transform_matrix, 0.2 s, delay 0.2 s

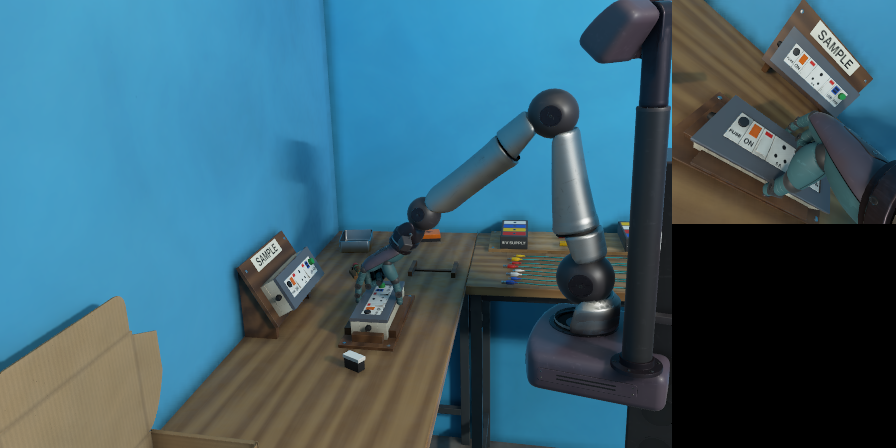R 511 78 858, 0 -1 -100, 97 25 0, 59, tips 15 -3 125, 15 96 126, 7 45 62, -10 43 56, -22 42 51. Base. Camera -152 1365 1465, 49 -83 -28, -87 -49 -7
matrix: -0.247 0.969 0.000 0.511 0.969 0.247 -0.011 0.078 -0.011 -0.003 -1.000 0.858; gripper: 0.059; thumb: 0.015 -0.003 0.125; index: 0.015 0.096 0.126; middle: 0.007 0.045 0.062; ring: -0.010 0.043 0.056; little: -0.022 0.042 0.051
base: 0.000 0.000 0.000

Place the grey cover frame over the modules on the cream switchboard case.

matrix: -0.248 0.969 -0.004 0.513 0.969 0.248 -0.005 0.078 -0.004 -0.006 -1.000 0.881; gripper: 0.048; thumb: 0.015 0.006 0.125; index: 0.015 0.085 0.126; middle: 0.007 0.044 0.074; ring: -0.010 0.040 0.067; little: -0.021 0.039 0.060
